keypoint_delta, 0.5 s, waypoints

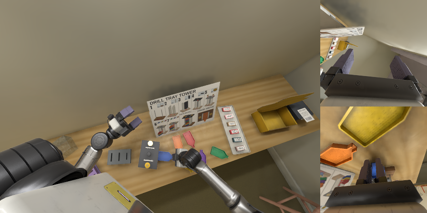R 92 822 6, -36 93 4, -10 0 -99, 14. L -120 550 184, 76 -4 65, -21 -96 18, 94. Base. Camera 867, 0 92 39, 100 0 0

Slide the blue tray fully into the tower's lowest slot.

R438501506499500485502500513 L500500500 B500500500
